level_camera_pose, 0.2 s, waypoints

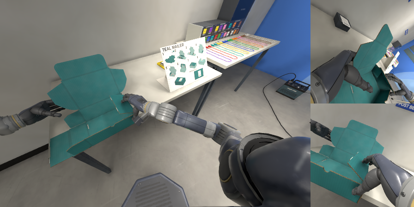R -142 426 340, -56 81 17, -51 -50 70, 96, tips 15 -10 123, 20 98 126, 4 107 125, -13 107 121, -28 104 102. L -433 375 316, 95 18 24, 27 -17 -95, 96, tips 15 12 123, 21 -105 124, 4 -106 125, -13 -107 121, -28 -103 103. Base. Camera 1295, 0 74 67, 100 0 0
R465607335444581517449450570096t500500500i500500500m500500500r500500500l500500500 L392594329595518524527483405096t500500500i500500500m500500500r500500500l500500500 B500500500

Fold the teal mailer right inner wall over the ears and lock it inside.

R465607335444581516449451570082t500502501i500494502r500501500 L395593323596518521523492403096i500499500m500501500l500498500
